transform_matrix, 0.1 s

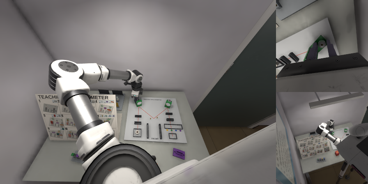R 698 -181 43, 0 0 -100, 84 -55 0, 31. Base. Head -20 48. Camera 244 -27 655, 63 -23 -74, -34 -94 0
matrix: 0.549 0.836 0.001 0.698 0.836 -0.549 -0.001 -0.181 0.000 0.001 -1.000 0.043; gripper: 0.031
base: 0.000 0.000 0.000
head: -0.348 0.836

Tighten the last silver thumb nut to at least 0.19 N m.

matrix: 0.132 0.991 0.001 0.698 0.991 -0.132 0.001 -0.182 0.001 0.001 -1.000 0.043
head: -0.350 0.837
